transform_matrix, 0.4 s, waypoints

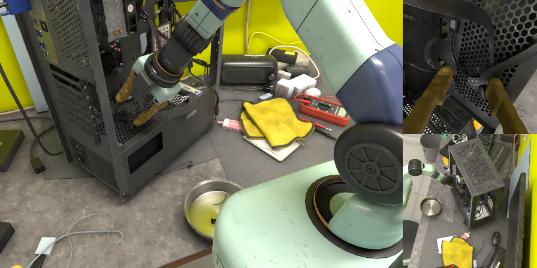R 463 185 191, 41 43 -80, -73 -37 -57, 46. Camera -61 265 564, 69 -32 -65, -39 -92 3
matrix: 0.549 -0.730 0.407 0.463 -0.820 -0.374 0.434 0.185 -0.165 -0.572 -0.803 0.191; gripper: 0.046

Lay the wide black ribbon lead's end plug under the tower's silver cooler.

matrix: 0.554 -0.731 0.397 0.426 -0.813 -0.375 0.445 0.164 -0.177 -0.570 -0.803 0.199; gripper: 0.051
